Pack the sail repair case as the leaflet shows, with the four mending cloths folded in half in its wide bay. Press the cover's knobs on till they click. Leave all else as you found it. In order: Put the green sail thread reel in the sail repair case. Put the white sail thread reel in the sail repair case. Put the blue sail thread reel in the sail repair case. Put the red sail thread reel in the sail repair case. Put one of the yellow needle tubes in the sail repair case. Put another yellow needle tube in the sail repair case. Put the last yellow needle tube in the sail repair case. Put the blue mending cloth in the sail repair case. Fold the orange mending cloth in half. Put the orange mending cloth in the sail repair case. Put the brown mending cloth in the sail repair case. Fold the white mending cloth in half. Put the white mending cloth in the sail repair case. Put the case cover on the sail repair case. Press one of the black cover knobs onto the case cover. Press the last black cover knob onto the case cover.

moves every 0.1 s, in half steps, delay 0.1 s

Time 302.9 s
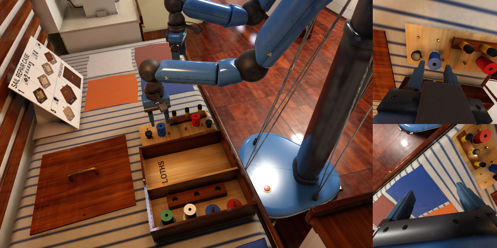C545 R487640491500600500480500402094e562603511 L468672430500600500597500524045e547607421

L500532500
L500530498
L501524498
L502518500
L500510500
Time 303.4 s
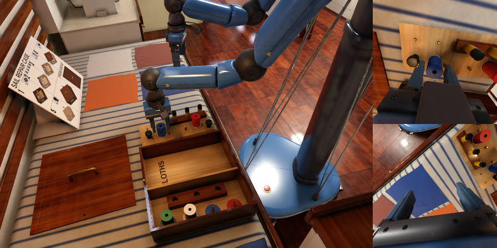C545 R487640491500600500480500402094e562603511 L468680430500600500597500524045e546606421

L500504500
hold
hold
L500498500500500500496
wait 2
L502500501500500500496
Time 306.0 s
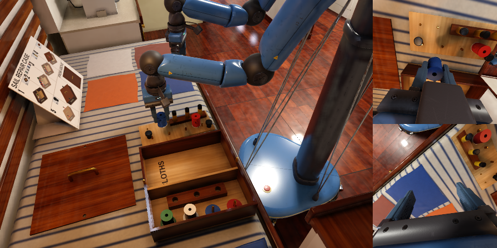C545 R487640491500600500480500402094e562603511 L473658419500600500597500524033e554610417

L543498425
L543500425
L546500427
L546500427
L546500427
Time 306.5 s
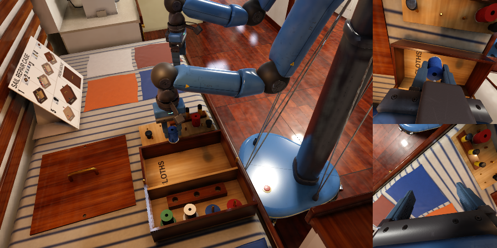C545 R487640491500600500480500402094e562603511 L485658398500600500597500524033e564613412

L546500427
L546500427
L546500427
L546500427
L543500425
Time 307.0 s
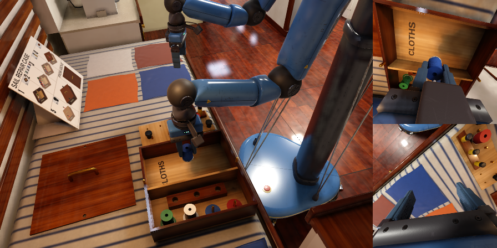C545 R487640491500600500480500402094e562603511 L498658378500600500597500524033e570614409

L541498424
L541498424
L539502424
L537512425
L534524430
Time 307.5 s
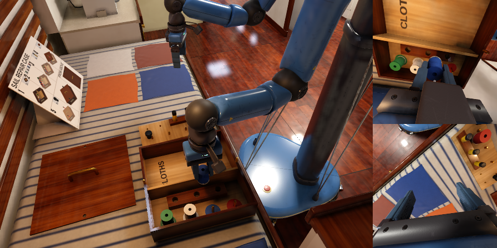C545 R487640491500600500480500402094e562603511 L509659357500600500597500524033e571614404

L524538447
L514546466
L506542484
L501532498
L500518502
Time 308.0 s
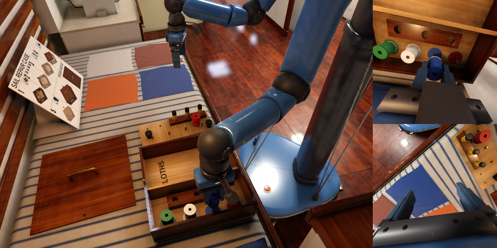C545 R487640491500600500480500402094e562603511 L513669346500600500597500524033e571614401

L500504502500498500500
hold
L500498500500500500500
L500500500
L500504500
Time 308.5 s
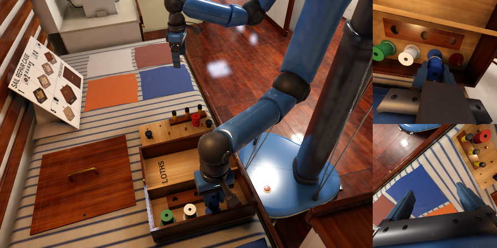C545 R487640491500600500480500402094e562603511 L514671346500600500597500524033e571614402

L500508502
L500510500
L500510500
L500510500
L500510502
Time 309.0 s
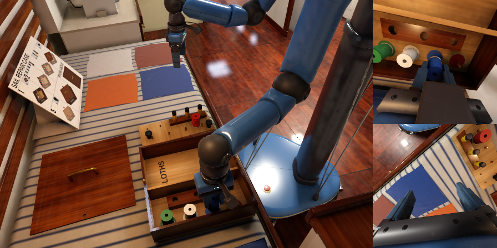C545 R487640491500600500480500402094e562603511 L513673347500600500597500524033e571614402

L500510500
L500510500
L500510500
L500510500
L500510500
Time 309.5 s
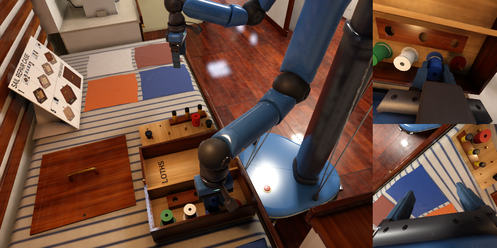C545 R487640491500600500480500402094e562603511 L513677347500600500597500525033e571614402

L500510500
L500510500
L500510500
L500510500
L500508500
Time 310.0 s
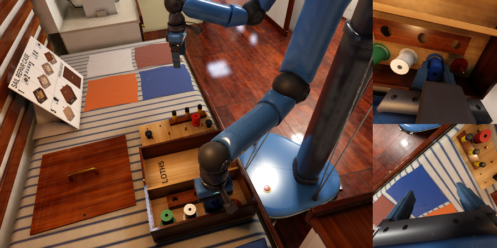C545 R487640491500600500480500402094e562603511 L513680347500600500597500525033e571613401

L502504500
hold
L500500502
hold
hold
hold
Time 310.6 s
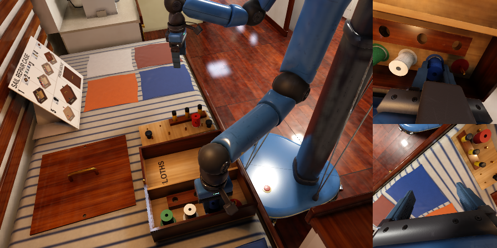C545 R487640491500600500480500402094e562603511 L513680347500600500597500525033e571613401

L500500500500500500512
L500496500
L500480500
L500462500
L499440504
L499428515
L497440540
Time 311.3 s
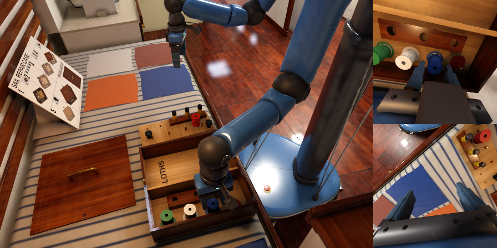C545 R487640491500600500480500402094e562603511 L513670347500600500597500525045e572614402

L496460567
L495480581
L494492586
L492500586
L492502584
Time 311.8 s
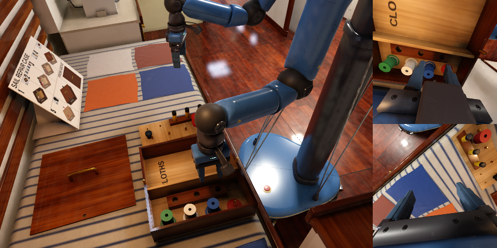C545 R487640491500600500480500402094e562603511 L512663367500600499597500524045e579616411

L490500585
L488500585
L488500585
L488502585
L488500583
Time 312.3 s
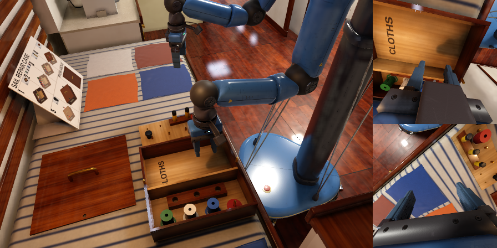C545 R487640491500600500480500402094e562603511 L509663390500600499597500525045e584616416

L488500583
L488502585
L488502585
L488502585
L486502586
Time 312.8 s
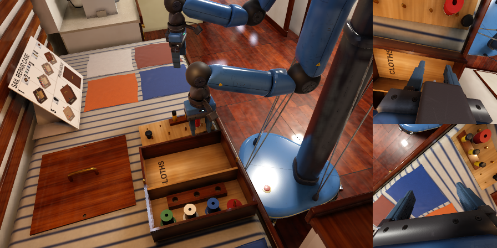C545 R487640491500600500480500402094e562603511 L506663414500600499597500525045e584616417

L488504583
L490508583
L490516577
L491520564
L495518547
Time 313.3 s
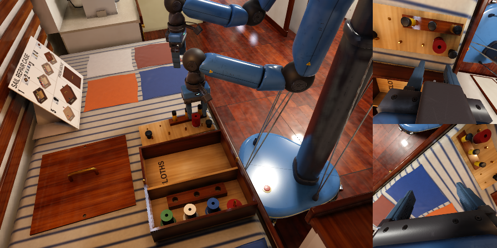C545 R487640491500600500480500402094e562603511 L503666436500600499597500524045e580616419

L496514532
L498518517
L499526504
L502530500
L502530500
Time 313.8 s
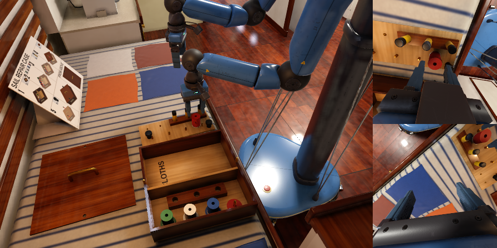C545 R487640491500600500480500402094e562603511 L502672442500600500597500525045e579616420

L500530500
L500528500
L500520500
L500514500
L500506500
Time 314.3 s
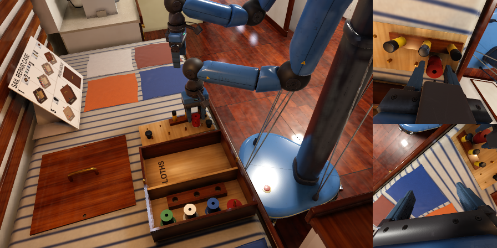C545 R487640491500600500480500402094e562603511 L502679442500600500597500525045e579616420

hold
hold
hold
L500500500500502500496
hold
hold
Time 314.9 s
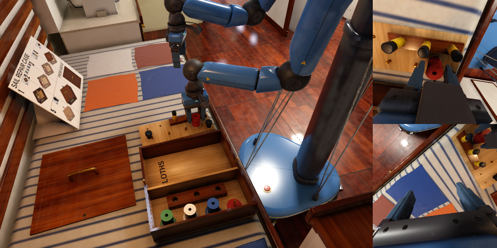C545 R487640491500600500480500402094e562603511 L502680442500600500597500524045e579616420

L500500500500500500496
hold
L500498500500500500496
hold
L500500500500500500496
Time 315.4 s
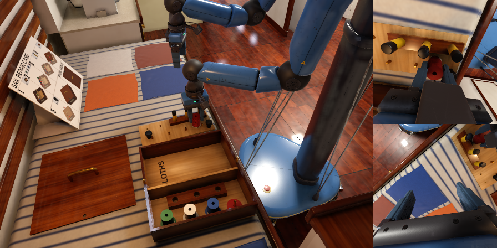C545 R487640491500600500480500402094e562603511 L502680442500600500597500524034e579616420

L502500500
hold
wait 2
L500480500
L500460500
L500438498
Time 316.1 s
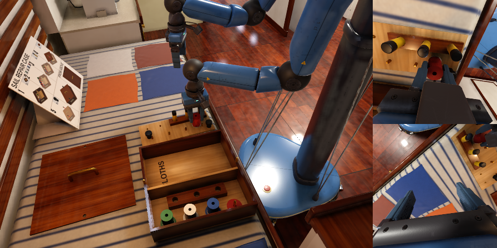C545 R487640491500600500480500402094e562603511 L502677442500600500597500524033e579616420

L502424493
L508426473
L517438451
L520460431
L522482422
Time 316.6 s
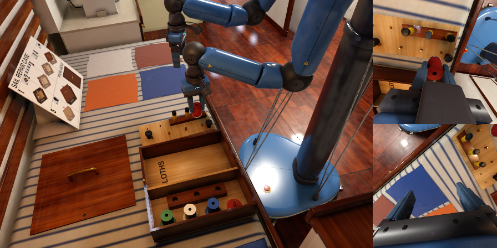C545 R487640491500600500480500402094e562603511 L504659434500600500597500524033e582616418

L523494418
L523498416
L523500416
L521500417
L521500417
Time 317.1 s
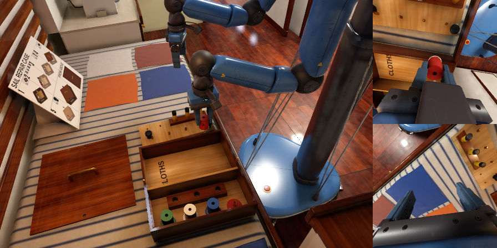C545 R487640491500600500480500402094e562603511 L511658411500600501597500524033e589616417

L520500415
L520502415
L521502417
L521500417
L523498416
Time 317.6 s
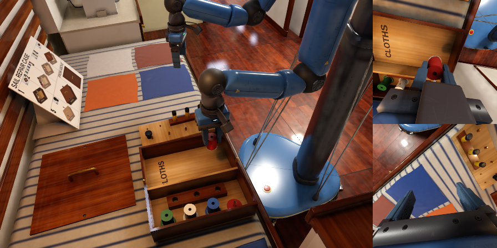C545 R487640491500600500480500402094e562603511 L516658388500600501597500524033e588616417

L525500416
L525500416
L527500417
L529502419
L532512422
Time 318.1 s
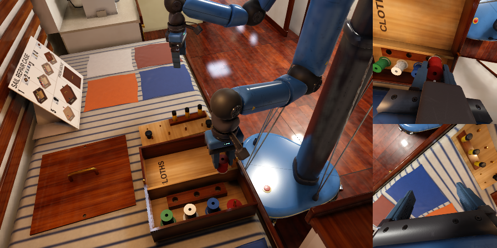C545 R487640491500600500480500402094e562603511 L523658366500600501597500524033e584616414

L534522428
L528536446498498500500
L519546467
L508542484
L501532496
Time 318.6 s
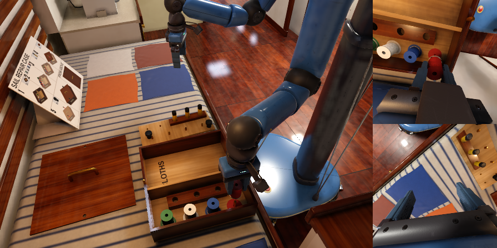C545 R487640491500600500480500402094e562603511 L530667351500600500597500525033e583616411

L500516500
hold
L500500500
hold
hold
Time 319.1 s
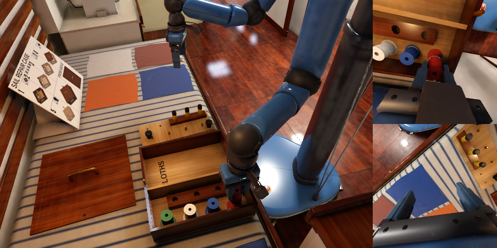C545 R487640491500600500480500402094e562603511 L530670351500600500597500524033e583616411

L500504500
L500508502
L500510502
L500510500
L500510500
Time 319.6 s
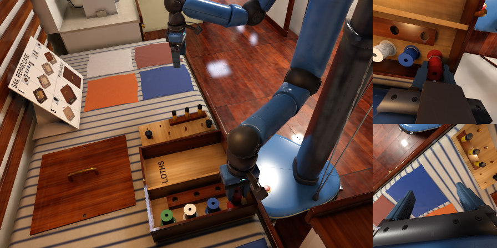C545 R487640491500600500480500402094e562603511 L530672351500600500597500525033e583616411

L500510500
L500510500
L500512500
L500510500
L500510500
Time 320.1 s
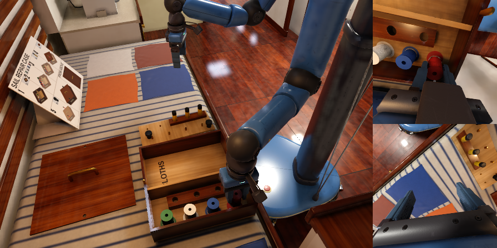C545 R487640491500600500480500402094e562603511 L530675351500600500597500525033e583616411

L500510500
L500510500
L502510500
L502510500
L500510502
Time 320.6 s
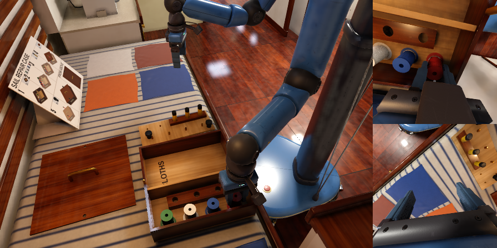C545 R487640491500600500480500402094e562603511 L530678351500600500597500525033e583616411

L500510500
L500506500
hold
hold
L500500500500500500510
L500496500
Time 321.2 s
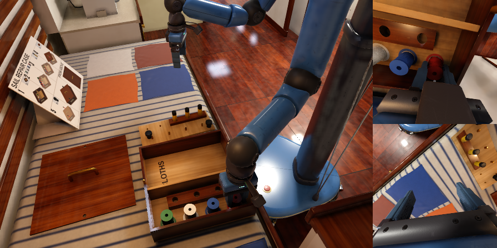C545 R487640491500600500480500402094e562603511 L530680351500600500597500524033e583616411

L500482500
L500462502
L499440506
L494430516
L483442539502500500500
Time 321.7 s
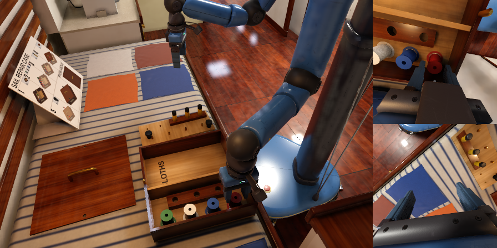C545 R487640491500600500480500402094e562603511 L530670352500600499597500525043e583616412

L475462564
L472482577
L473494581500500500497
L475500584
L475500584500500500496
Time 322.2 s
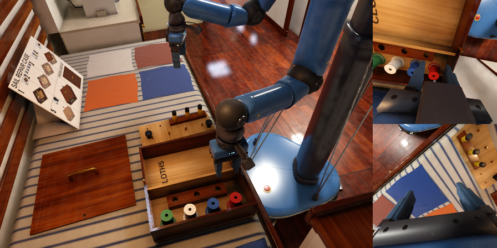C545 R487640491500600500480500402094e562603511 L523663370500600500597500525043e588616417

L477500584
L477500584502500501500
L477502584
L477502584502500501497
L480500585
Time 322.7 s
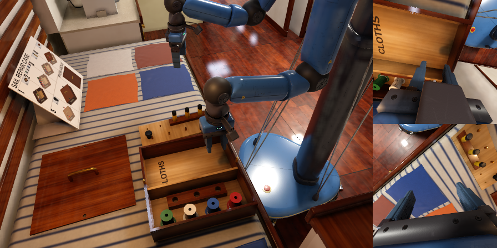C545 R487640491500600500480500402094e562603511 L517663393500600500597500525036e592616419

L480500585
L482502585
L482502585
L482502587
L482502587500500500496
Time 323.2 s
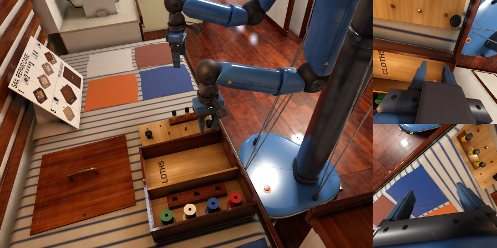C545 R487640491500600500480500402094e562603511 L512663417500600500597500525036e591616417

L484502586
L484502586502500500500
L484504586
L488508583
L490516577
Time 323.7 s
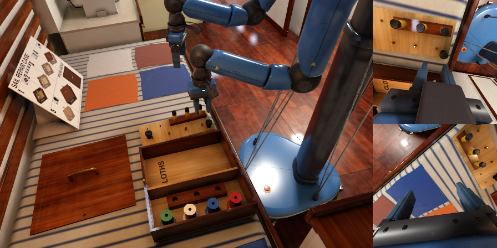C545 R487640491500600500480500402094e562603511 L508664440500600499597500525032e583616419

L492522566
L494518551
L496514534
L498516517
L501522504
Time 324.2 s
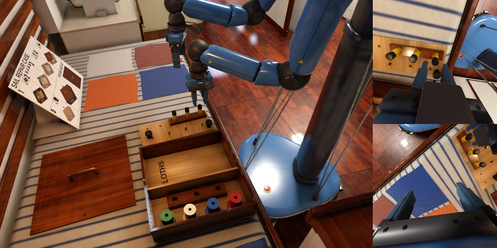C545 R487640491500600500480500402094e562603511 L506669455500600500597500525032e579616421

L502526500
L500528498
L500526500
L500522500
L500518500
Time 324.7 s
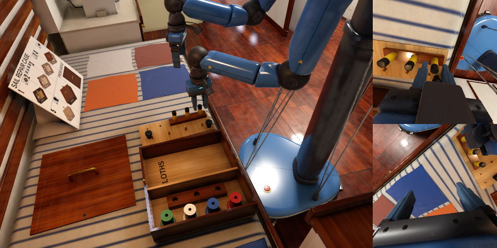C545 R487640491500600500480500402094e562603511 L506676455500600500597500525032e579616421

L500512500
L500506500
hold
hold
hold
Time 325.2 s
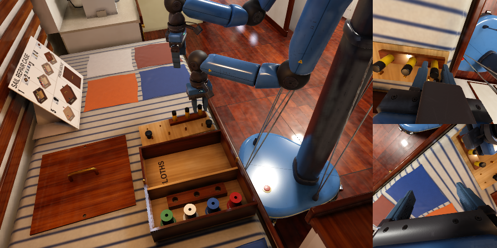C545 R487640491500600500480500402094e562603511 L506679455500600500597500525032e579616421

L502498500500502500496
hold
L500500500500500500500
hold
hold
hold
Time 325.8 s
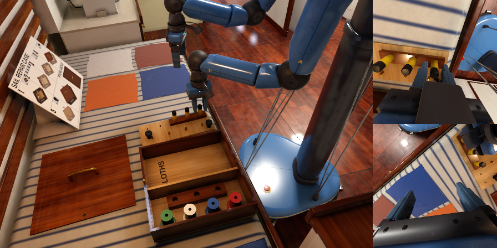C545 R487640491500600500480500402094e562603511 L506678455500600500597500524028e579616421

L500498500500500500496
hold
L500500500500500500496
hold
L502500500500500500496
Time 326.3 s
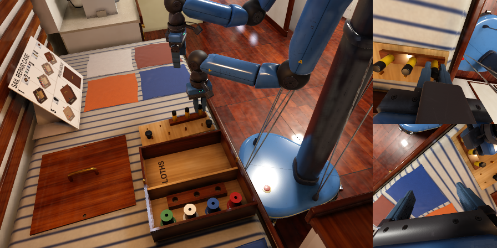C545 R487640491500600500480500402094e562603511 L506678455500600500597500524020e579616421

hold
L500500500500500500496
hold
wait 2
L500480500
L500458500
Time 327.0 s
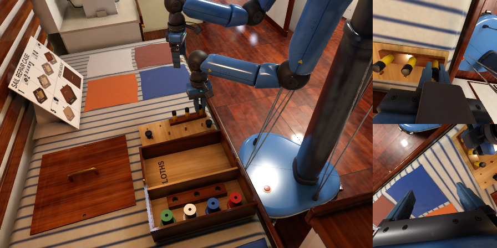C545 R487640491500600500480500402094e562603511 L506678455500600500597500524017e579616421

L501436494
L498422484
L492428461
L489446437
L492470418
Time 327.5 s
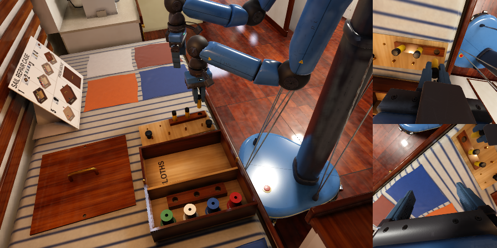C545 R487640491500600500480500402094e562603511 L505660449500600500597500524017e579616420

L496488410
L504498408
L511500409
L515500410
L515500410
